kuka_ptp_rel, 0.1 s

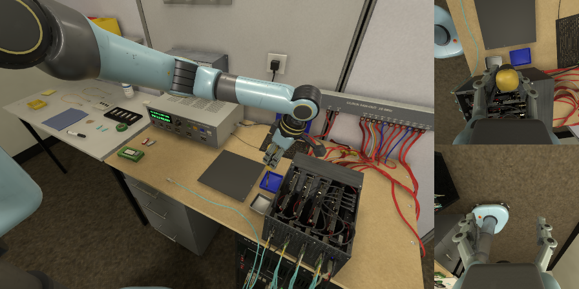R joints 29 0 82 0 -113 0, 507 -241 943, -5 0 -100, 0 -100 0, 104. L joints 1 58 81 53 -99 159, 310 615 938, -23 6 -97, 22 98 0, 32. Torso joints 579. Camera 423 132 1419, -42 63 -65, 86 51 -6

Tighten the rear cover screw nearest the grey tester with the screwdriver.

R: PTP_REL {A1 -0.02, A2 -0.01, A3 0.05, A4 -0.01, A5 -0.02, A6 0.00}
L: PTP_REL {A1 0.85, A2 -1.36, A3 -1.56, A4 -1.35, A5 0.21, A6 -0.91}
L: GRIP(0.0)
